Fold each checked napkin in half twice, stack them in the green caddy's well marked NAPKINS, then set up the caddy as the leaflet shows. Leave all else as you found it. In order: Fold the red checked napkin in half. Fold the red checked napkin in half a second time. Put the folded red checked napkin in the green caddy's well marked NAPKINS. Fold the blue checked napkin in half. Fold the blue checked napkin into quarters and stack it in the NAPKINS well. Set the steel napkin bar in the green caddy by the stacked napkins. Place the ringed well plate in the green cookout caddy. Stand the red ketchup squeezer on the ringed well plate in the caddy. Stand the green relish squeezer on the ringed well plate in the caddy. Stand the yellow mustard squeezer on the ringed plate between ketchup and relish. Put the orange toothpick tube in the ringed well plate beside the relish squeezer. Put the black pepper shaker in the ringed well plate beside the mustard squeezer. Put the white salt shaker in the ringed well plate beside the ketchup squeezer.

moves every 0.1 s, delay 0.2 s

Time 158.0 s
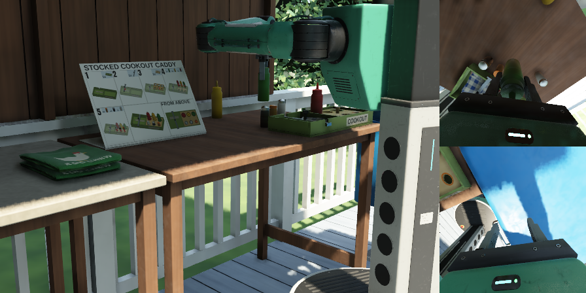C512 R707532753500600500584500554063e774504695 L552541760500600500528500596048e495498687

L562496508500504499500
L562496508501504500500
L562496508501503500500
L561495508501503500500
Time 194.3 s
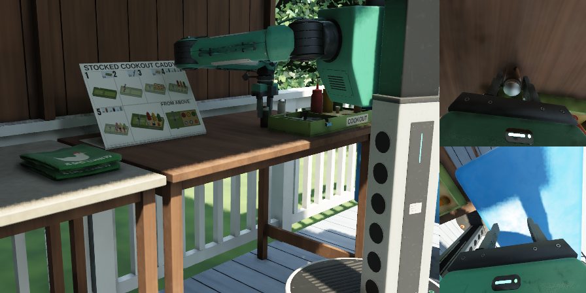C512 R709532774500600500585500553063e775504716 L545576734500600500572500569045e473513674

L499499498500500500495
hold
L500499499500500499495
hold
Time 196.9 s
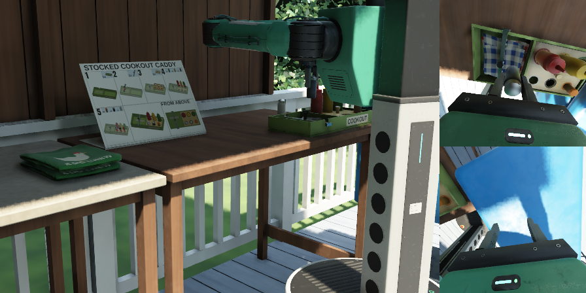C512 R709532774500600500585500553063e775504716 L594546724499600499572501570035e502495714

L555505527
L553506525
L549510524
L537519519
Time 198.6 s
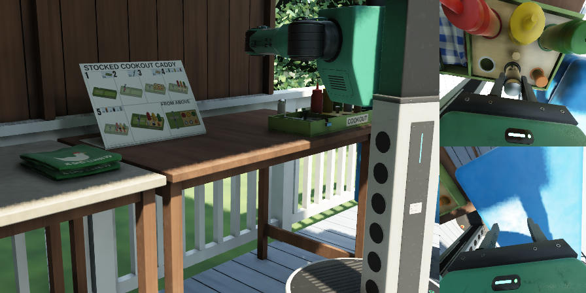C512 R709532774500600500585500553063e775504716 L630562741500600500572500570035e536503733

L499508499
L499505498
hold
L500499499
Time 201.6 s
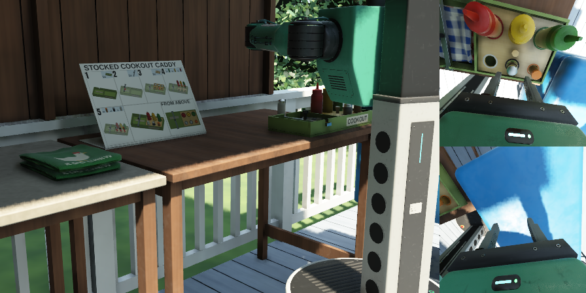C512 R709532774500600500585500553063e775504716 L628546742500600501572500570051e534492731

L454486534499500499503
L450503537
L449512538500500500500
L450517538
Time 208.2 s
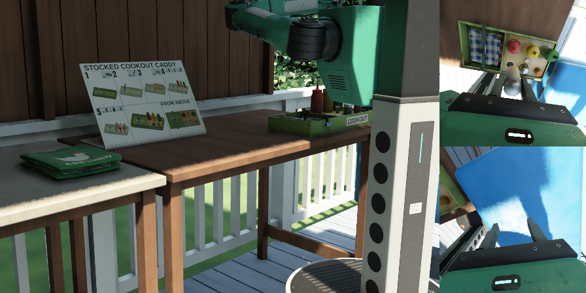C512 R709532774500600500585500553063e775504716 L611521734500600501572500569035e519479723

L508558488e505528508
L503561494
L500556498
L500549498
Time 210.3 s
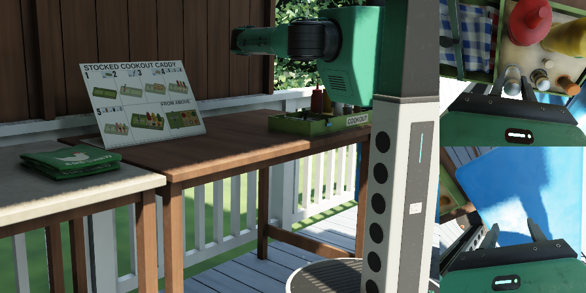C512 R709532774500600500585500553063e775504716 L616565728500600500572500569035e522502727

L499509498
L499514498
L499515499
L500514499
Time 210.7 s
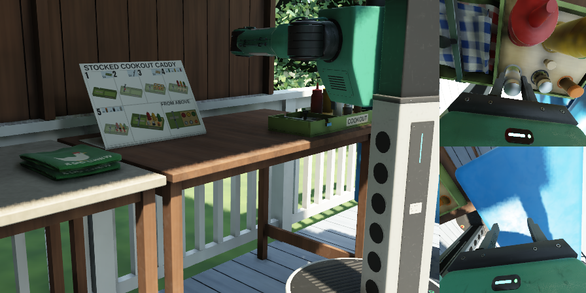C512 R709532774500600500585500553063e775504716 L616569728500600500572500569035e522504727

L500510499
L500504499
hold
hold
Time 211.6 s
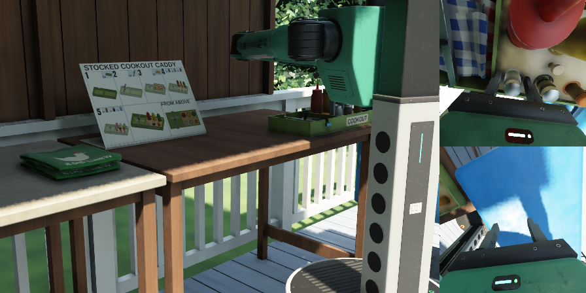C512 R709532774500600500585500553063e775504716 L616574728500600500572500569051e523507727

L500492499
L500483499
L499468499
L499455499
L499444499
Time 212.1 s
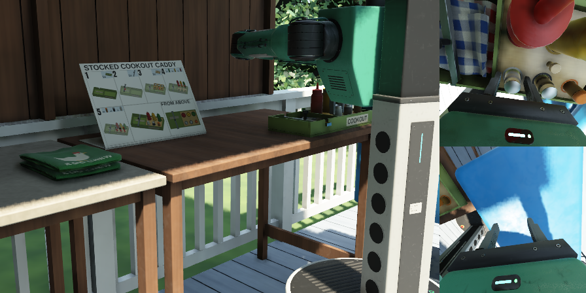C512 R709532774500600500585500553063e775504716 L616569728500600500572500569051e522503727

L500440498
L500441499
L500448499
L499462499
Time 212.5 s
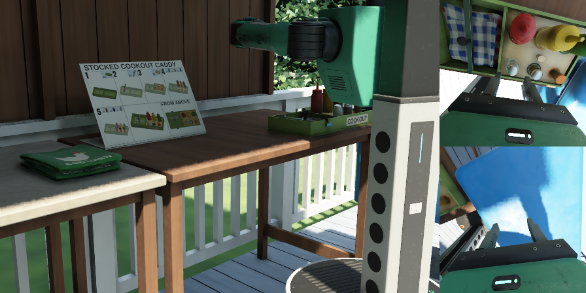C512 R709532774500600500585500553063e775504716 L616546728500600500572499569051e522490726

L499476499
L499489499
hold
hold
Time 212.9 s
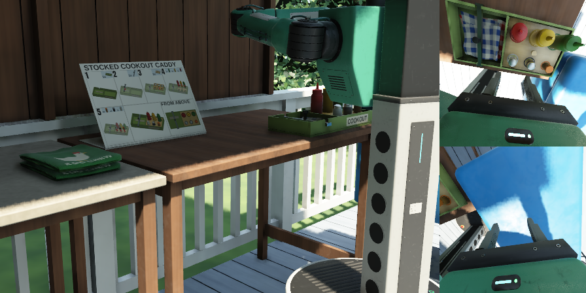C512 R709532774500600500585500553063e775504716 L616532728500600500572500569051e522484725

hold
hold
L499499498
hold
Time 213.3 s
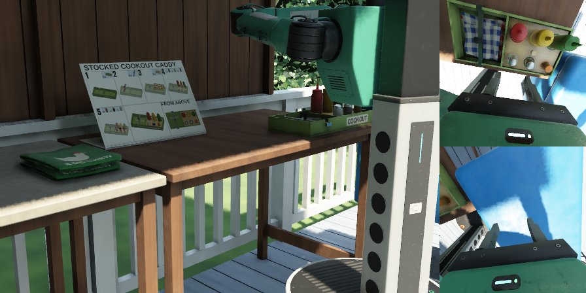C512 R709532774500600500585500553063e775504716 L615532728500600500572500569051e522484725

hold
hold
hold
hold
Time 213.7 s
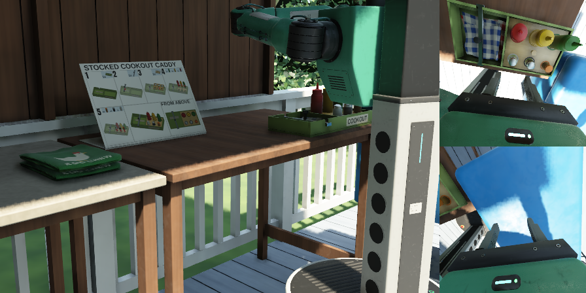C512 R709532774500600500585500553063e775504716 L615532728500600500572500569051e522484725

done
